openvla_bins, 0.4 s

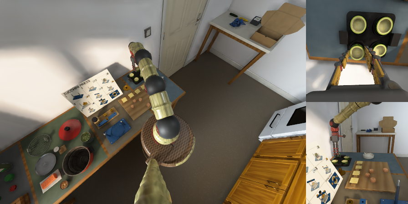R -190 -398 1208, -1 43 90, -66 68 -33, 53. Base. Camera 986, 0 -43 -90

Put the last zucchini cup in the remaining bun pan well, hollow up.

128 131 132 128 128 128 94 128 128 128
